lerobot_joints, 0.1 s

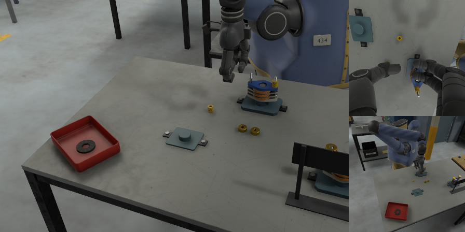R joints 11 136 6 124 -74 48 -15, 460 -499 128, 0 2 -100, -81 58 1, 25, tips 0 -25 159, 15 23 160, -15 23 160. Torso joints 371. Base. Camera 1473 -819 773, -80 10 -59, 19 98 -8
{"j1.pos": 11.4, "j2.pos": 136.4, "j3.pos": 6.3, "j4.pos": 124.2, "j5.pos": -73.8, "j6.pos": 48.3, "j7.pos": -15.0, "grip.pos": 17, "thumb_x.pos": 0.0, "thumb_y.pos": -24.7, "thumb_z.pos": 158.6, "index_x.pos": 15.2, "index_y.pos": 23.0, "index_z.pos": 159.9, "middle_x.pos": -15.2, "middle_y.pos": 23.2, "middle_z.pos": 160.1, "t1.pos": 370.8, "forward.pos": 0.0, "left.pos": 0.0, "turn_left.pos": 0.0}

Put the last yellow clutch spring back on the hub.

{"j1.pos": 14.1, "j2.pos": 137.1, "j3.pos": -2.0, "j4.pos": 122.2, "j5.pos": -73.7, "j6.pos": 46.0, "j7.pos": -22.3, "grip.pos": 17, "thumb_x.pos": 0.0, "thumb_y.pos": -24.6, "thumb_z.pos": 158.7, "index_x.pos": 15.2, "index_y.pos": 23.1, "index_z.pos": 159.8, "middle_x.pos": -15.2, "middle_y.pos": 23.6, "middle_z.pos": 160.5, "t1.pos": 371.1, "forward.pos": 0.0, "left.pos": 0.1, "turn_left.pos": 0.0}
